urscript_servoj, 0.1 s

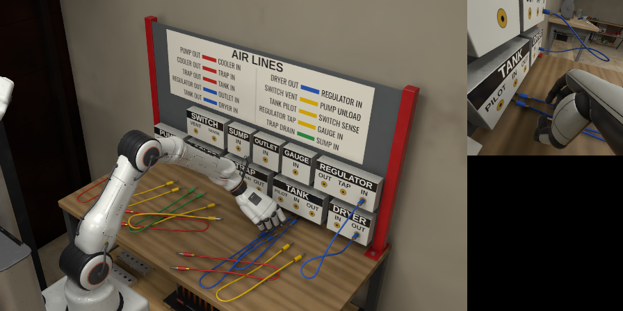R joints 4 33 97 -74 52 130, 741 -181 39, 42 -4 -91, -9 -100 0, 17, tips 24 39 155, 24 94 156, 9 62 105, -14 57 93, -30 56 84. Torso joints 438. Base. Camera -510 -989 1251, 66 53 -53, 62 -78 0
servoj([0.0646, 0.5800, 1.6946, -1.2997, 0.9013, 2.2663])
rq_move(222)
set_thumb([0.024, 0.039, 0.155])
set_index([0.024, 0.094, 0.156])
set_middle([0.009, 0.062, 0.105])
set_ring([-0.014, 0.057, 0.093])
set_little([-0.030, 0.056, 0.084])
set_torso([0.438])
set_base([0.000, 0.000, 0.0000])

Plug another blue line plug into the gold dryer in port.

servoj([0.0722, 0.6000, 1.6759, -1.3007, 0.8946, 2.2652])
rq_move(225)
set_thumb([0.024, 0.040, 0.155])
set_index([0.024, 0.092, 0.156])
set_ring([-0.014, 0.058, 0.093])
set_little([-0.030, 0.055, 0.085])
set_base([0.000, 0.000, -0.0003])
